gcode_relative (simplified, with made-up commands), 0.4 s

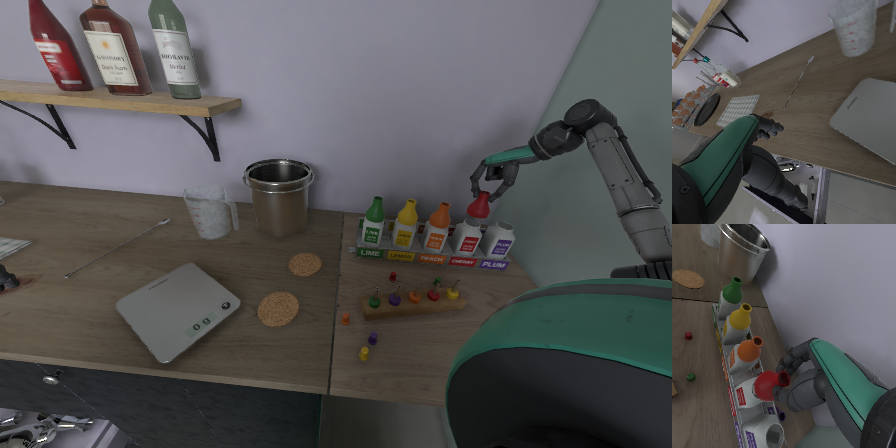R 334 -692 223, -1 1 -100, 100 6 -1, 17, tips 15 32 124, 24 64 125, 6 64 125, -10 42 56, -22 42 51. L 572 207 153, 0 0 -100, -100 0 0, 96, tips 15 12 123, 21 -106 124, 4 -106 125, -13 -107 122, -28 -104 102. Base. Head -36 29. Camera 122 -53 474, 66 -51 -56, -58 -81 6

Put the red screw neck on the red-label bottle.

T1 G91 G1 X1.3 Y0.2 Z-11.4 A0.5 B0.0 C1.3 S2.1
